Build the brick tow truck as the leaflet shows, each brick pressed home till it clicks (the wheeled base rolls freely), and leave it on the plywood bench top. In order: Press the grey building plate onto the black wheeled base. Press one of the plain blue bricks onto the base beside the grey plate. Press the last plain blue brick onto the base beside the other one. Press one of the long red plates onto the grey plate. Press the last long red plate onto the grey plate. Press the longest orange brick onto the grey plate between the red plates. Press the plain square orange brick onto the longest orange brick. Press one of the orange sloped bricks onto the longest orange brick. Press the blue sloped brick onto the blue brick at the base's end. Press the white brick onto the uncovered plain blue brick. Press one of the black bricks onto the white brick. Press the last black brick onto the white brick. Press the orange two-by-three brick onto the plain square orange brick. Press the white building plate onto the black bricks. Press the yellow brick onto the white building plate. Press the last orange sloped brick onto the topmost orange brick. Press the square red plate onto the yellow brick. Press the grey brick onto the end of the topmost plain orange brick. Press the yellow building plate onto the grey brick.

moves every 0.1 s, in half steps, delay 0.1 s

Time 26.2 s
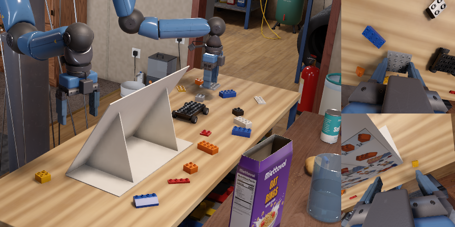C523 R448664606500600500427500431094e398626664 L553692769501600501454501411057e472634771

L458488404
L463488411498502501500
L466490420
L470500431
L476512444500502500500
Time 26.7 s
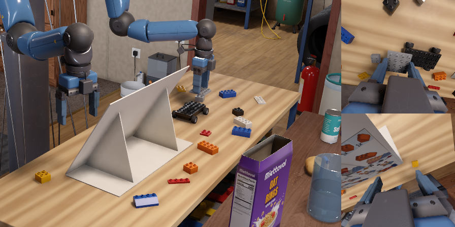C523 R448664606500600500427500431094e398626664 L542689744501600500453500412057e465636767

L483522464
L491530482
L499526494
L500516500
L500508500
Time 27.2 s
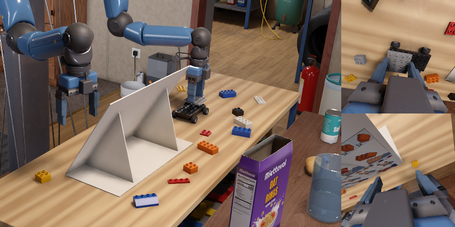C523 R448664606500600500427500431094e398626664 L538695735500600500452501412057e464636766

hold
hold
hold
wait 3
L499498503
hold
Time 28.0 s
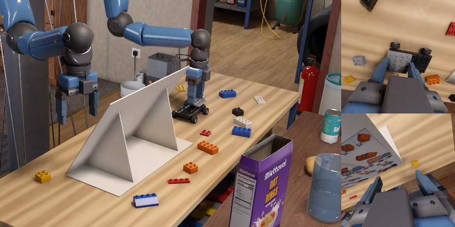C523 R448664606500600500427500431094e398626664 L538696735501600500452500412057e464636766

hold
L500500500
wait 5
L499504498
L498510497
L499512498
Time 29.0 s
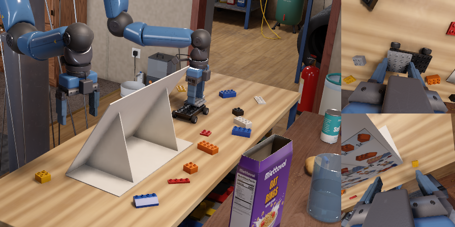C523 R448664606500600500427500431094e398626664 L538696735500600500452500412057e464636766

L500508500
L500504500
L502504499
L500518500501500502500
L498532504
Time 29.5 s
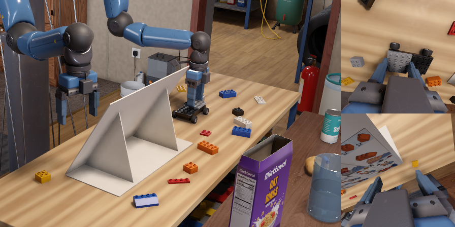C523 R448664606500600500427500431094e398626664 L538698735500600500452500412057e464636765

L496542505499500503500
L494548506500500504500
L494550506
L494542506
L497524502502500503500
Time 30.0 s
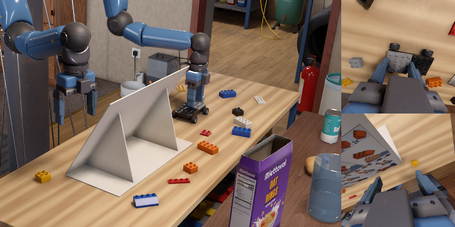C523 R447663606501600500427500431094e398626665 L538699735500600500452500412057e465635765

L498508501501500502500
L498504501
L498502501
hold
hold
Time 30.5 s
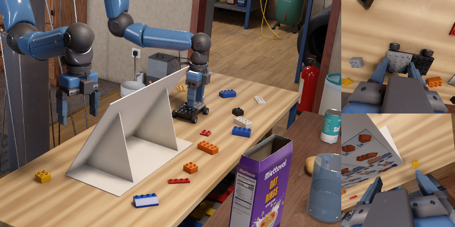C523 R449664606500600500427500431094e398626664 L538699735500600500452500412057e464636765

hold
hold
hold
L501500502500500500510
L501498502500500500507
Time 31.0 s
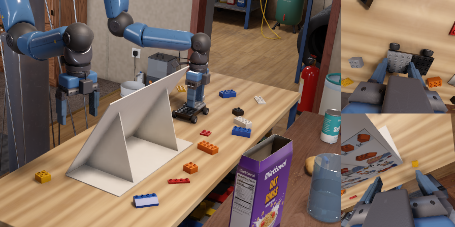C523 R448664606500600500427500431094e398626664 L538699735500600500452500412057e464636765

hold
hold
hold
L500498500
L501482502
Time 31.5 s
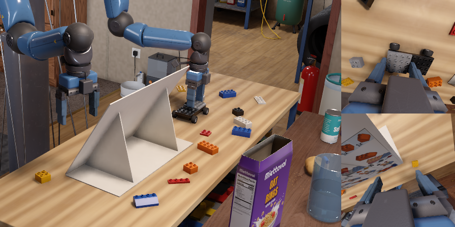C523 R448664606500600500427500431094e398626664 L538699735500600500452500412064e464636765

L504466507500502500500
L519458528500510500500
L537460555500518500522
L551474574500524500500
L560490585500528500500
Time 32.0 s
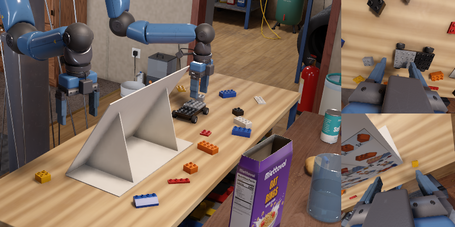C523 R448664606500600500427500431094e398626664 L542690741500600500446500416064e466635766

L562500588500530500500
L564500587502530499500
L564498587502530499500
L562498588502530499500
L561498589500528500500
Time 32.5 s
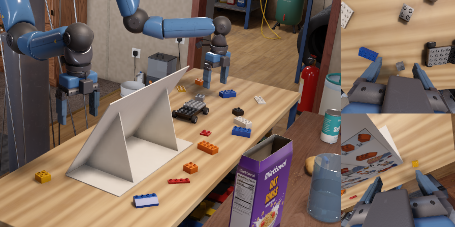C523 R448664606500600500427500431094e398626664 L559689765500600500425500434086e480632770

L559500586500528500500
L548516569502524499500
L533534548502516499500
L516536523502508499500
L506528506
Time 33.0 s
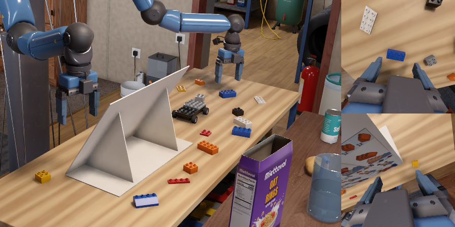C523 R448664606500600500427500431094e398626664 L573693785499600500412499453086e495624777

L500514500
hold
L500500500
hold
L500502500
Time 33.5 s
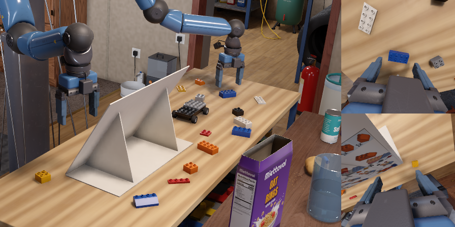C523 R448664606500600500427500431094e398626664 L574697786500600500411500454086e496624777

L501512497
L501524495
L500526496
L499522498500500500460
L500516500500500500460
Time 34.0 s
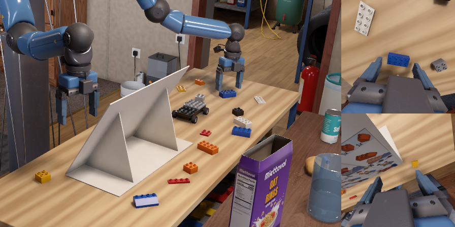C523 R448664606500600500427500431094e398626664 L574701785500600500411500454086e497623777

L500508500500500500460
L500502500500500500460
L500498500500500500460
L500498500500500500460
L498500501500500500490
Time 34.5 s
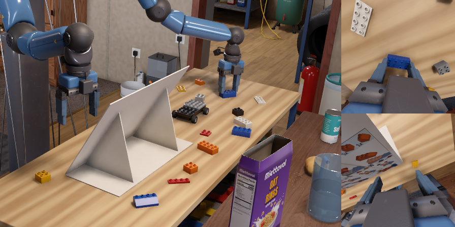C523 R448664606500600500427500431094e398626664 L574704785500600500411500454057e498622777

L498500501500500500490
L500498500500500500490
L500498500
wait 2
L499482498
L496464493499504498500
L478456471500514500500
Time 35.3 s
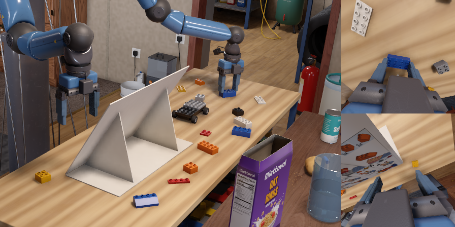C523 R448664606500600500427500431094e398626664 L574702785500600500411500454057e497623777

L459456443500526500500
L446466423500536500500
L439478413499540503500
L436484410499542503500
L438484409498542501500
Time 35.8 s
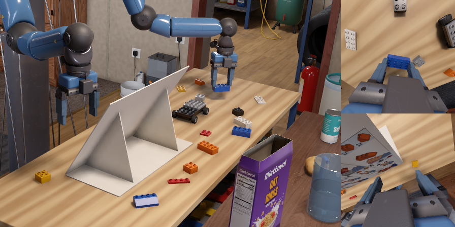C523 R448664606500600500427500431094e398626664 L563692769500600501403500478057e484630771

L439484411498540501500
L439484411500540500500
L439484411500542500500
L440484412498540501500
L444486419498536501500
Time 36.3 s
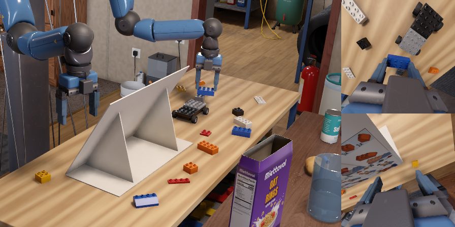C523 R448664606500600500427500431094e398626664 L547687745501600501401500517057e470635766

L450488428498534501500
L458498439498530501500
L468508451498522501500
L479522468500514500500
L489530486500508500500
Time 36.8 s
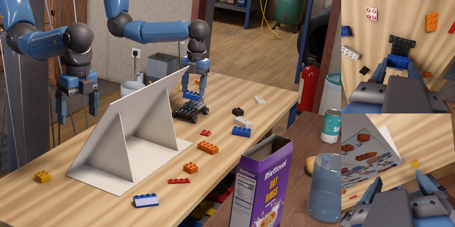C523 R448664606500600500427500431094e398626664 L534686726500600500411500545057e464636764

L495526496
L499518498
hold
hold
hold
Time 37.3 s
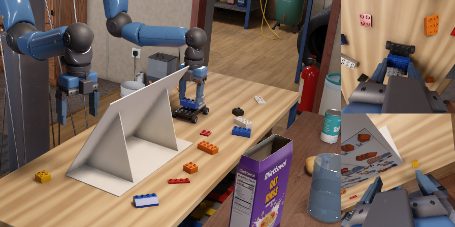C523 R448664606500600500427500431094e398626664 L533692724500600500412500548057e463636764

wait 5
L499506503
L499512505
L498512504
L500508500
L500506500
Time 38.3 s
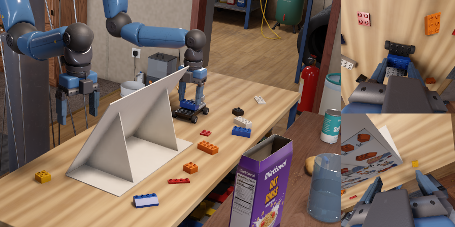C523 R448664606500600500427500431094e398626664 L532694725500600500412500548057e463636764

L500504500
hold
L502502499
L501512502
L498524504501500502500
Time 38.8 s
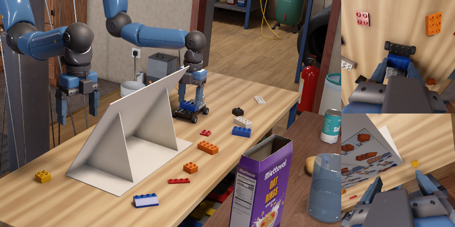C523 R448664606500600500427500431094e398626664 L532695725500600500412500548057e463636764

L498534504
L496540505502500503500
L496538505
L496536505
L498522504501500502500
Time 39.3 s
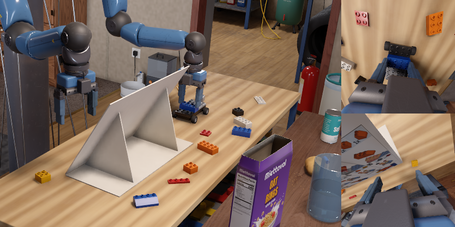C523 R447663606500600500427500431094e398626665 L532696725500600500412500548057e464635763

L499506503
L498504501
hold
L498504501500500500500
hold
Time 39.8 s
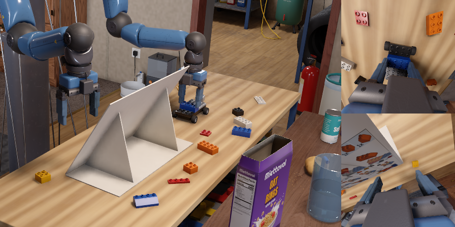C523 R449664606500600500427500431094e398626664 L533696725500600500412500548057e463636764

L500502500501500502510
L500502500500500500504
L501500502500500500507
hold
hold
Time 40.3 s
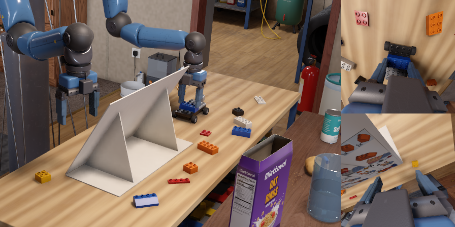C523 R448664606500600500427500431094e398626664 L532696725500600500412500548057e463636764

hold
R501498497500502500479 L500496500
R500492488500510500500 L500482500
R501482474500522500500 L505466497
R501466451500538500500 L526452482500496500500
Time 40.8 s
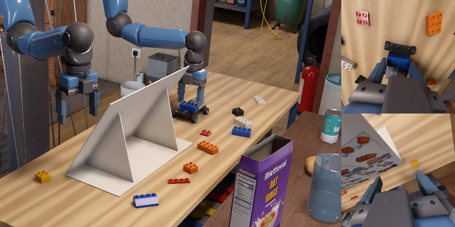C523 R448663605500600500425500434094e399626664 L533694725500600500412500548064e463636764

R503454431500554500500 L549446466500492500522
R505448420500562500500 L572458452500490500500
R505448420500564500500 L585472444500488500500
R503454428500556500500 L591476441500486500500
R503460442500546500500 L589476442500488500500
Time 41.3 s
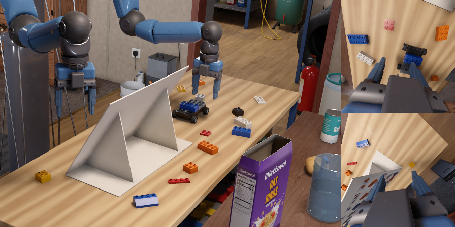C523 R449651587500600500403500477073e405615649 L547683715500600500409500541075e478630755

R501470460500534500500 L588474445500488500500
R500480477497520499500 L585474447499488498500
R499492491497510499500 L576478452499488498500
R499498498 L564484459499490498500
L545488470499494498500
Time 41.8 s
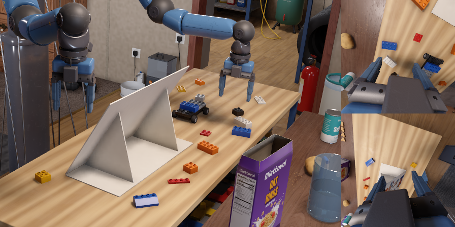C523 R450644577500600500400500505073e407607641 L571677700500600501405499530086e503612740

L526492482
L512496493500498500500
R498498501
hold
hold
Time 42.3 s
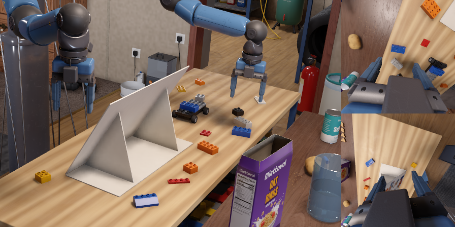C523 R450644577500600500400500505073e407607641 L578675695500600500404499527086e511601735

hold
hold
R500504500 L498504501
R500514500e502514499 L498516501e498518501
R498530501e501532497 L498530501e498536501
R500544500e500542500 L500544500e500542500
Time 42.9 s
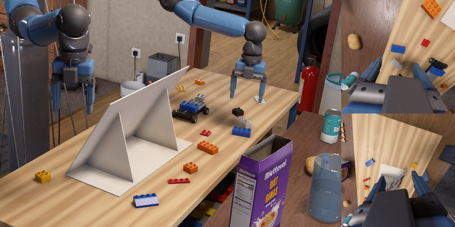C523 R450646577500600500400500505073e407608641 L578676695500600500404500527086e510602735

R500552500e500544500 L502552499e503538498
R500550500e500542500 L502550499e502540499
R500544500e500542500 L500542500e500544500
R500540500e500540500 L500540500e498544501
R498538501e500540500 L498540501e498544501
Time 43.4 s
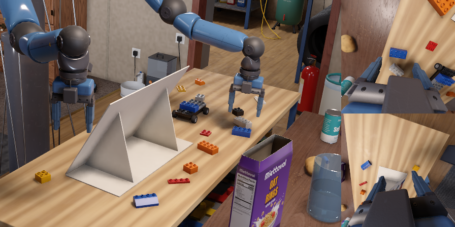C523 R450659576500600500400500505073e407620641 L578689695500600500404500527086e511614735

R498534501e502540499 L500536500e498544501
R498524501e501534497 L500524500e497544502
R500510500
hold
hold
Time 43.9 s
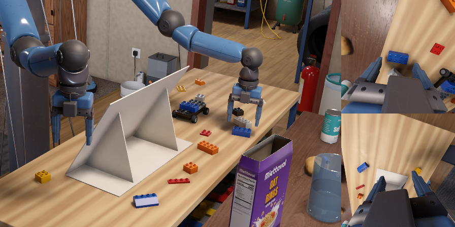C523 R450667577500600500400500505073e407630641 L578697695500600500404500527086e510624735

hold
hold
L500514500
L501528497
L501528497
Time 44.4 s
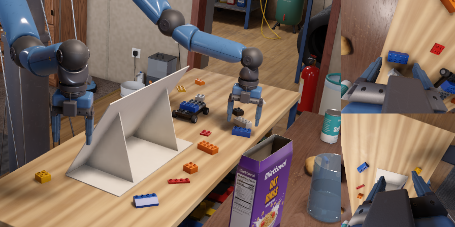C523 R449667577500600500400500505073e407629641 L578698695500600500404500527086e511623735

L500520500499500498460
L498514501499500498460
L498506501500500500460
L500502500
hold
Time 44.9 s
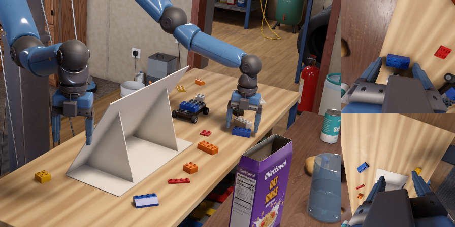C523 R450667577500600500400500505073e407629641 L578704695500600500404500527086e512621734

L500498500500500500460
L500500500500500500460
L500500500500500500490
L498500501500500500490
L498500501500500500490
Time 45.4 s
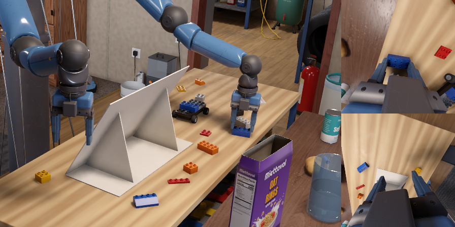C523 R449667577500600500400500505073e407629641 L578704695500600500404500527057e513620734

hold
hold
hold
hold
L501484502500502500500
L499466505500506500500
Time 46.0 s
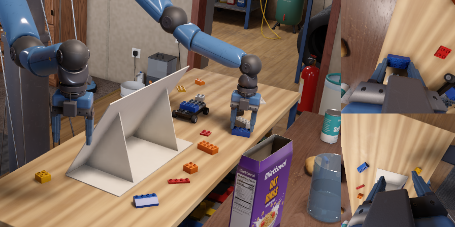C523 R450667577500600500400500505073e407629641 L578703695500600500404500527057e512621734

L490454522500520500500
L480448540500534500500
L471452557501546502500
L466460567501558502500
L467468569501560502500
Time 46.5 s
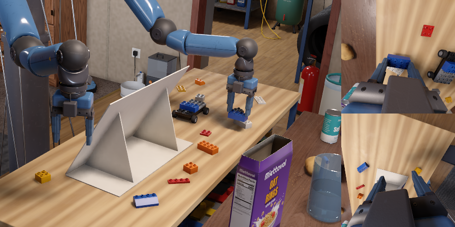C523 R450667577500600500400500505073e407629641 L574691704500600500416500554057e504634741

L471472560501554502500
L478480546500540500500
L485488530500526500500
L493494516501514502500
L499496505501506502500
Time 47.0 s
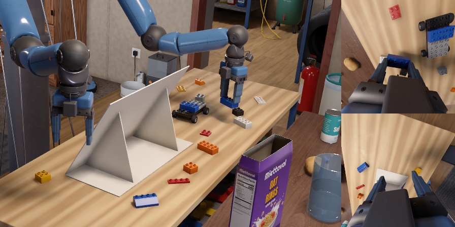C523 R449667577500600500400500505073e407629641 L567685717500600500442500582057e496643750

hold
hold
B500500501
B501494505
B502484512
B504473520
